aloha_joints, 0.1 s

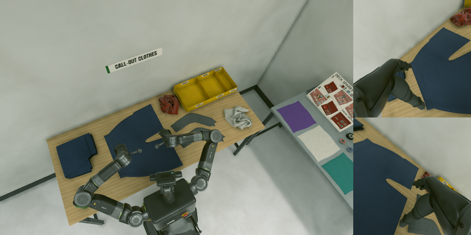R joints 115 47 -76 124 -103 97 -106, 450 -153 218, 0 0 -100, 100 0 0, 96, tips 15 -12 123, 21 106 124, 4 106 125, -13 107 122, -28 104 102. L joints 130 43 -81 115 88 -96 72, 446 133 290, 0 0 -100, -100 0 0, 96, tips 15 12 123, 21 -106 124, 4 -106 125, -13 -107 122, -28 -104 102. Torso joints 187. Base. Camera -114 91 1736, 40 -24 -88, -45 -89 4
[2.271, 0.744, -1.414, 2.013, 1.540, -1.682, 1.263, 1.00, 0.015, 0.012, 0.123, 0.021, -0.106, 0.124, 0.004, -0.106, 0.125, -0.013, -0.107, 0.122, -0.028, -0.104, 0.102, 2.007, 0.824, -1.321, 2.161, -1.790, 1.686, -1.848, 1.00, 0.015, -0.012, 0.123, 0.021, 0.106, 0.124, 0.004, 0.106, 0.125, -0.013, 0.107, 0.122, -0.028, 0.104, 0.102, 0.187, 0.000, 0.000, 0.000]

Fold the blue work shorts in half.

[2.272, 0.746, -1.413, 2.016, 1.541, -1.682, 1.263, 1.00, 0.015, 0.012, 0.123, 0.021, -0.106, 0.124, 0.004, -0.106, 0.125, -0.013, -0.107, 0.122, -0.028, -0.104, 0.102, 2.007, 0.824, -1.321, 2.163, -1.789, 1.687, -1.846, 1.00, 0.015, -0.012, 0.123, 0.021, 0.106, 0.124, 0.004, 0.106, 0.125, -0.013, 0.107, 0.122, -0.028, 0.104, 0.102, 0.187, 0.008, -0.008, 0.017]
